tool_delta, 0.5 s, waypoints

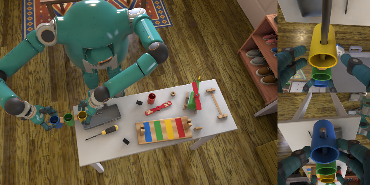R -368 1023 338, 37 93 7, -20 0 98, 36, tips 0 -27 145, 12 26 146, -12 26 146. L -231 1030 370, -50 86 -12, 23 0 -97, 56, tips 0 37 145, 12 -36 147, -12 -36 147. Base. Camera 1238, 5 90 44, 100 -6 0

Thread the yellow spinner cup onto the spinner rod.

R500500499500499500485t500535484i500475492m500472490 L500500500500500500501t500501500i500499500m500499500 B500500500
